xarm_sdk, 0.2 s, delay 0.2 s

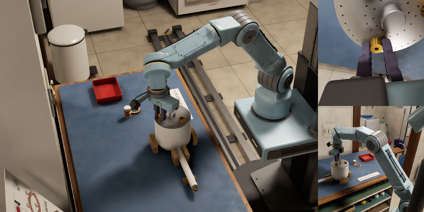R 592 210 1036, 0 0 -100, -55 83 0, 17. Camera 911 1550 2172, -18 -76 -62, -97 26 -3
arm.set_servo_cartesian([592.5, 209.9, 1035.6, -179.9, 0.2, -146.5])
arm.set_gripper_position(195)

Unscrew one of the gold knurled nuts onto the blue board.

arm.set_servo_cartesian([592.8, 210.6, 1035.5, -179.9, 0.2, -140.8])
arm.set_gripper_position(0)
